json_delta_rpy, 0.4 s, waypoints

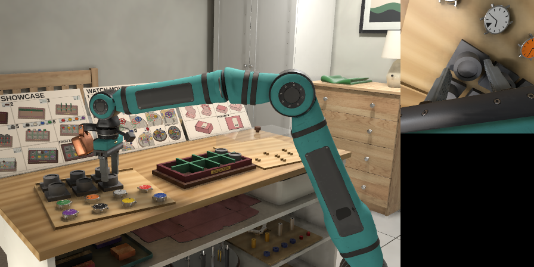R 833 179 52, 0 0 -100, -18 98 0, 59. Base. Camera 47 1175 485, 42 -88 -23, -90 -43 1

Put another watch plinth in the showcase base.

{"arm": {"position": {"x": -0.2, "y": -0.3, "z": -3.6}, "rotation": {"roll": 0.0, "pitch": -0.1, "yaw": 0.0}}, "base": {"forward": 0.3, "left": 0.3, "turn_left": 0.0}}
